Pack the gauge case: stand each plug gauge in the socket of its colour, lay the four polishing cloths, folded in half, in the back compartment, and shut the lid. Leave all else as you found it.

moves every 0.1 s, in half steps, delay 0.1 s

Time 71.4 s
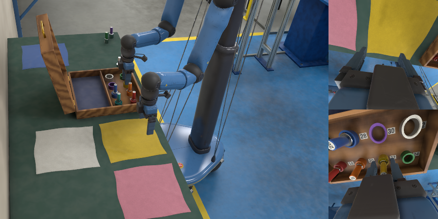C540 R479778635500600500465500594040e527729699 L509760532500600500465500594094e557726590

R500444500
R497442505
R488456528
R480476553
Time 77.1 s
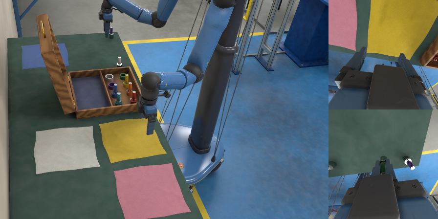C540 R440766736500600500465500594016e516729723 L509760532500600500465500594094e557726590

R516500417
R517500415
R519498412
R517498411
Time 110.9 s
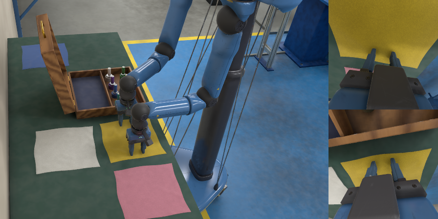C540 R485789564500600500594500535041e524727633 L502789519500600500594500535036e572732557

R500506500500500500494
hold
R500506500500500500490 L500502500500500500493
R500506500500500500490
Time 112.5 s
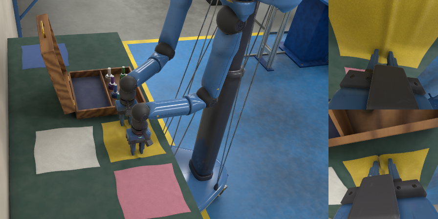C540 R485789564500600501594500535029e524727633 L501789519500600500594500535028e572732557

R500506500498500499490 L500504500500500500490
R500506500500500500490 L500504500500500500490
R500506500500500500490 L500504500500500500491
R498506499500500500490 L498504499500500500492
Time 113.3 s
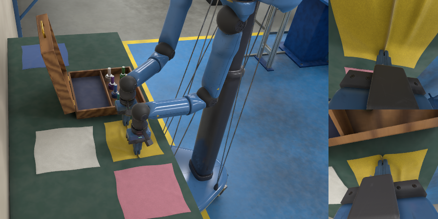C540 R485789564500600500594500535003e524727633 L501789519500600500594500535002e572732557

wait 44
R502494501500502500500 L500494500500502500500
R501484503 L500482500
R500474500 L500472500500502500500
R500468500 L500468500
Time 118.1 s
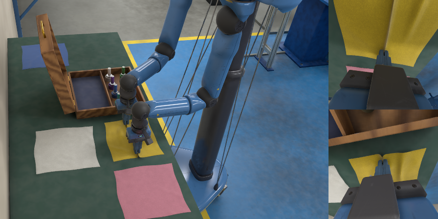C540 R485787564500600500594500534003e525727634 L501787519500600500594500534002e572732557

R500462500499500502500 L500464500499500502500
R500462500499500504500 L500462500499500504500
R502462501499500504500 L502460501499500504500
R499460502498500506500 L502460501499500504500
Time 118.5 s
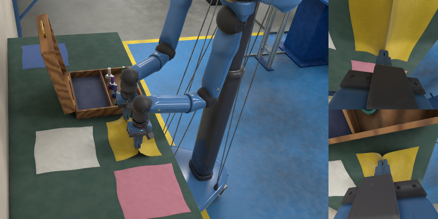C540 R485779564498600499594502534003e525727634 L501779519498600499594503534002e572732557

R499458502498500506500 L500458500498500506500
R500456500497500507500 L498458499497500507500
R498456499496500509500 L499458497496500509500
R496456499497500514500 L499458497495500513500
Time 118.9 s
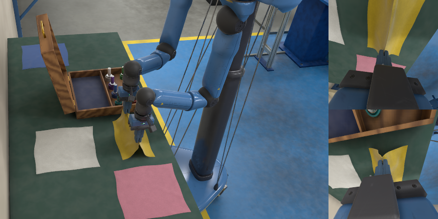C540 R485769564493600497594508534003e526727635 L501769519493600497594508534002e573732557

R494458498496502516500 L495458496494500515500
R494460500493502517500 L493458495493500517500
R494462500494500515500 L493460497493500517500
R492462499496498516500 L493462497494500515500
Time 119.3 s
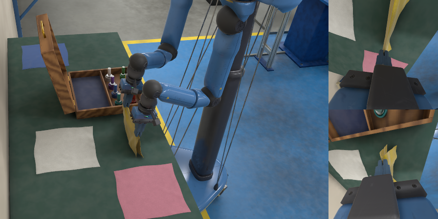C540 R484760564481598493592520533003e528728636 L500760518481598493592520533002e575732559

R488464497497500514500 L489464496495500513500
R484466496495500513500 L486466497495500513500
R483468495495500513500 L483468495495500513500
R483472495496502511500 L481472495496500511500
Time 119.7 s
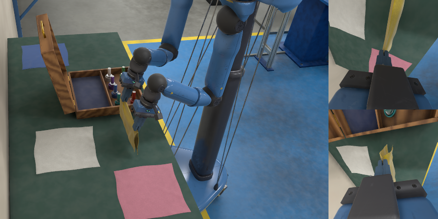C540 R481752563471595489589531532003e529728636 L498752518471595490590531532002e576732559

R482472497496502509500 L481474495496500509500
R482476497498500510500 L480476496496502509500
R482480497499500508500 L482478497496502509500
R486484497498500506500 L486482497497500507500
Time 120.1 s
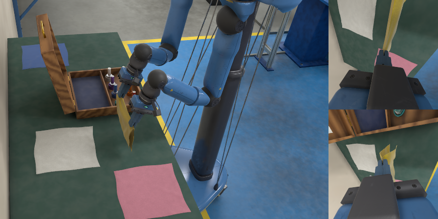C540 R477747562464592487587539531003e528728635 L493747517464592487587538530002e575732558

R492490499499500504500 L492490499
hold
L500500500
hold
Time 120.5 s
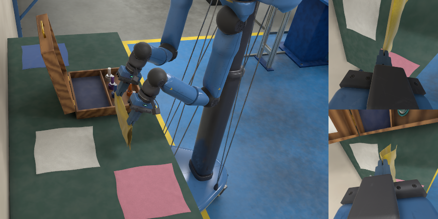C540 R475745562462591486586541531003e528728634 L492745517462591486586541530002e574732558

hold
hold
hold
hold
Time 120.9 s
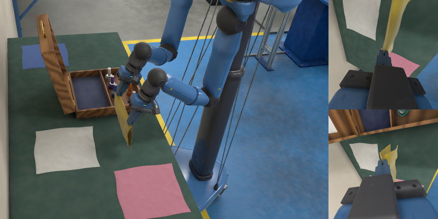C540 R475745562462591486586541531003e528728634 L491745517462591487586541530002e574732558

hold
hold
hold
hold
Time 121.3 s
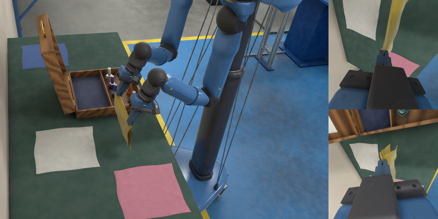C540 R476745562462591486586540531003e528728634 L492745517462591487586541530002e574732558

hold
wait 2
R485498505499500502500 L486498503
R470498510 L471498508499500502500
R461498512 L461496512
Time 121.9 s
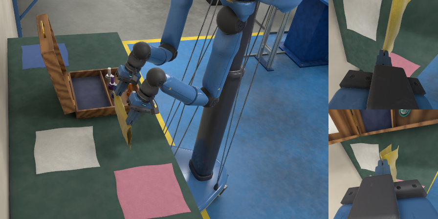C540 R474745562461591486586541531003e528728635 L489745517461591486586541530002e573732557

R457496515 L457496515
R454496518499502502500 L455496517499500502500
R453496520 L453498520
R453496522499500502500 L453496522
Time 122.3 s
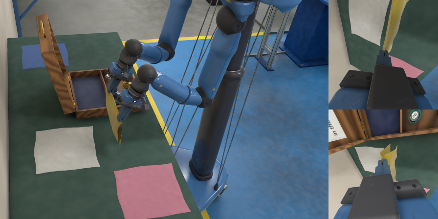C540 R464744566461591486586542530003e525727635 L480744521461591486586542530002e567732555

R451496526 L451496526
R451498532 L451498532
R451498537 L450498534
R452500541 L450498539499502502500
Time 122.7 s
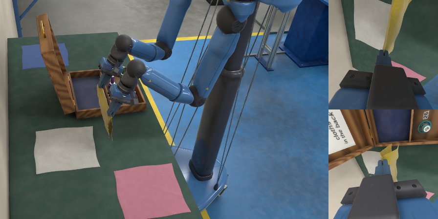C540 R453744573460591486586542530003e521727636 L469744527461591486586542530002e560730555

R453500544 L453498544
R451500547 L451498547
R452498550 L451500549
R452498552 L452500552
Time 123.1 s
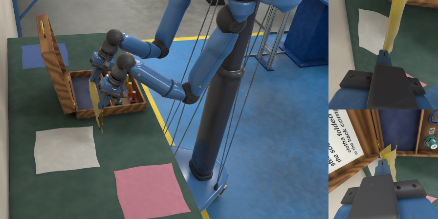C540 R442744583460591486586542530003e518727639 L458744537460591486586542529002e552729556

R453500554501502503500 L453498554
R455500555 L457498556
R458500557 L459498555
R461498556500500500500 L461500556
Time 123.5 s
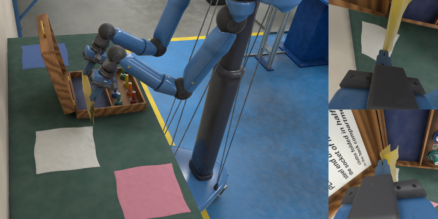C540 R432744595460590486585543529003e515727643 L448744550460591486586542529002e544726559

R464500554 L462500554
R464502553 L464502553
R466504553 L466502553
R469504552 L469504552
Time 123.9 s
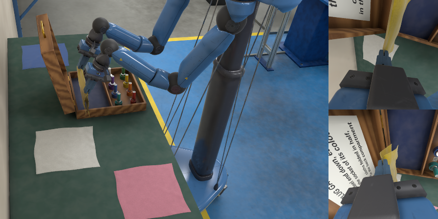C540 R424744607460590486586543530003e512727647 L440744562460591486586542529002e537723563

R469504550 L472506549
R473506547 L473506547
R474508545 L474506544
R477506542 L478506541
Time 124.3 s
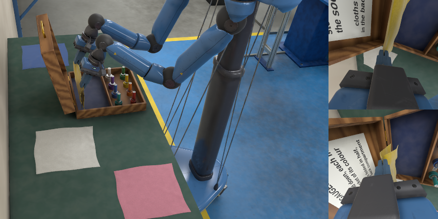C540 R418746618460590486586543529003e510727650 L433746573460591486586542529002e532719568

R480506539 L480506539
R482506534 L484506535
R486504529 L486504529
R493502517 L492502516
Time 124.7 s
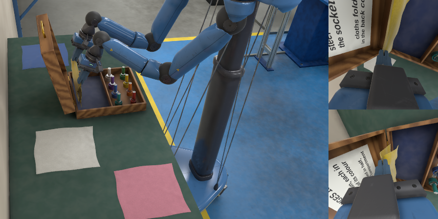C540 R413747626460590486586543529003e508726653 L429747581460591486586542529002e528716572

R498500506
hold
hold
hold
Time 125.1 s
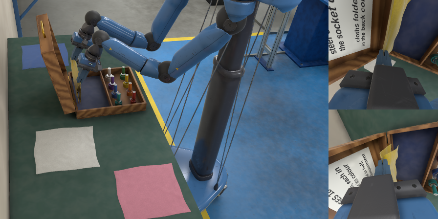C540 R413747628460590486585543529003e508726653 L428747582460591486586542529002e527716573

hold
hold
hold
hold
hold
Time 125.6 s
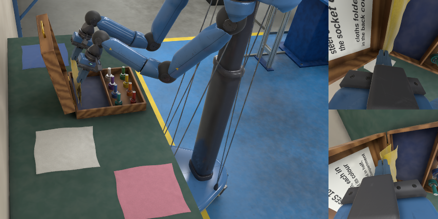C540 R413747628460590486586543529003e508726653 L428747582460591486586542529002e527716572

hold
R502508501 L502508501
R502518501 L502516501
R500522500 L500522500
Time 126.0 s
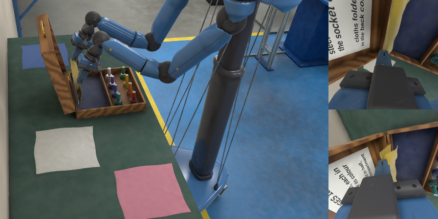C540 R413749628460590486586543529003e508726653 L429749582460591486586542529002e527716572

R500522500 L500524500
R502526501 L503526499
R502526501 L503526499
R504528501 L504526501
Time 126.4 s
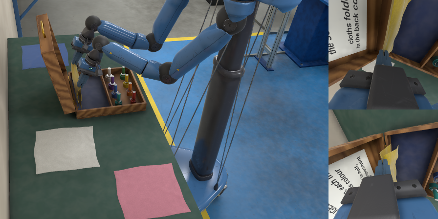C540 R413754628460590486586543529003e510727654 L429754582460591486586542529002e528717572

R507526503500500500500 L507526503
R515526506501500498500 L515528506501500498500
R522526509501500496500 L522526509501500496500
R526526510501500496500 L526526510501500496500
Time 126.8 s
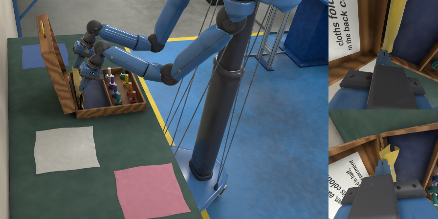C540 R415761628461591486586542530003e513728654 L431761583461591486586541530002e530718572

R524524510501500496500 L524524510501500496500
R524526510502500494500 L525524508502500494500
R524526510502500494500 L526526510502500494500
R526526510502500494500 L524526510502500494500
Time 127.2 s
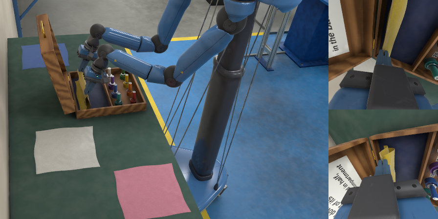C540 R421766631464593488587538530003e517729656 L437766585464593488588538530002e534720572

R526524510503500493500 L524526510502500494500
R524524510503500493500 L526526510503500493500
R524526510502500494500 L524524510502500494500
R524524510502500494500 L524524510502500494500
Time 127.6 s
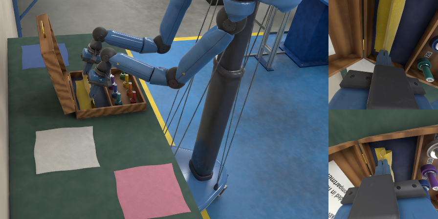C540 R426772633469594489589533531003e521730657 L442772587469594489589533531002e537722572

R524522510502500494500 L525522508502500494500
R524522510502500494500 L523522507503500493500
R522520509503500493500 L520520508503500493500
R519518507503500493500 L520518508500500494500
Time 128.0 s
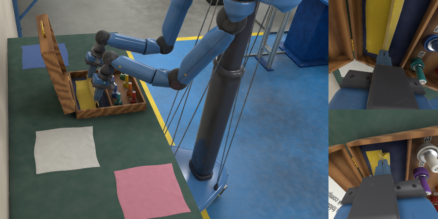C540 R432777635473596491591529531003e525731658 L447777589473596491591528531002e539723572

R519518507502500494500 L520516508502500494500
R519516507502500494500 L519516507502500494500
R517514507502500494500 L517514507502500494500
R515512506502500494500 L515512506502500494500
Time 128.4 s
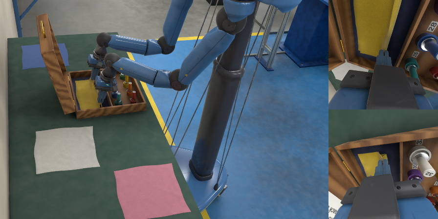C540 R436781636478597492592524532003e526731658 L451781591477597492592524532002e541724572

R513510505 L514510503502500494500
R507504503501500498500 L507506503
hold
hold
